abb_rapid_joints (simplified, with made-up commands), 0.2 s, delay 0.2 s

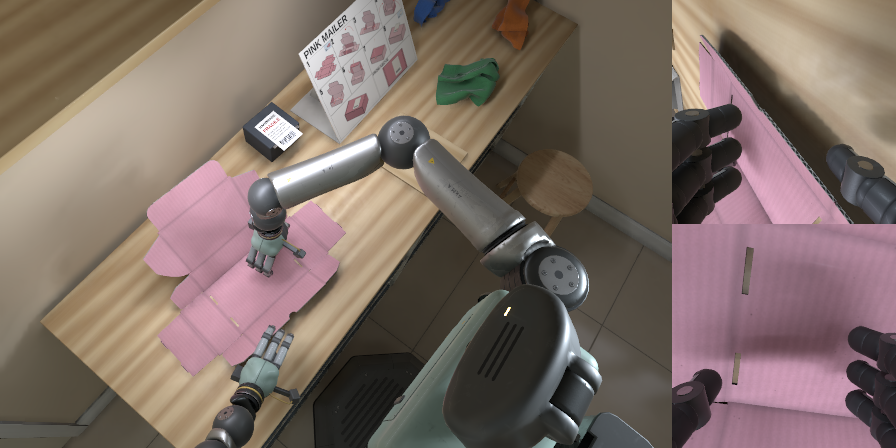R joints 91 15 -108 81 -71 4 54, 568 -61 866, 2 3 -100, -21 98 2, 80, tips 0 -50 145, 23 48 146, 0 48 146, -23 48 146. L joints 51 74 -88 132 -19 -8 51, 394 105 888, 29 -73 -62, -15 60 -78, 54, tips 0 37 145, 23 -35 146, 0 -35 146, -23 -35 146. Torso joints 746. Base. Camera 214 185 1999, 23 -33 -91, -75 -66 5
T_ROB_R: MoveAbsJ [91.3,15.5,-108.0,81.1,-70.7,3.6,54.2], v10, fine, tool0;
T_ROB_R: g_MoveTo 80.2;
T_ROB_R: Set_thumb [0.0,-49.9,145.1];
T_ROB_R: Set_index [23.0,48.1,146.5];
T_ROB_R: Set_middle [0.0,48.0,146.5];
T_ROB_R: Set_ring [-23.0,48.1,146.4];
T_ROB_L: MoveAbsJ [50.9,73.6,-88.5,132.1,-18.7,-7.9,50.7], v10, fine, tool0;
T_ROB_L: g_MoveTo 54.2;
T_ROB_L: Set_thumb [0.0,36.9,144.6];
T_ROB_L: Set_index [23.0,-34.9,146.4];
T_ROB_L: Set_middle [0.0,-35.0,146.4];
T_ROB_L: Set_ring [-23.0,-35.0,146.4];
Set_torso [745.5];
Set_base [0.0,0.0,0.0];

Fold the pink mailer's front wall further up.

T_ROB_R: MoveAbsJ [90.2,7.9,-110.2,72.9,-69.8,5.9,69.3], v200, fine, tool0;
T_ROB_R: g_MoveTo 79.6;
T_ROB_R: Set_thumb [0.0,-49.3,144.5];
T_ROB_R: Set_index [23.0,48.2,146.4];
T_ROB_R: Set_ring [-23.0,47.7,146.4];
T_ROB_L: MoveAbsJ [51.4,67.1,-89.4,130.7,-19.7,-14.1,56.7], v150, fine, tool0;
T_ROB_L: g_MoveTo 54.5;
T_ROB_L: Set_thumb [0.0,36.4,144.7];
T_ROB_L: Set_index [23.0,-35.2,146.5];
T_ROB_L: Set_middle [0.0,-35.3,146.5];
T_ROB_L: Set_ring [-23.0,-35.3,146.5];
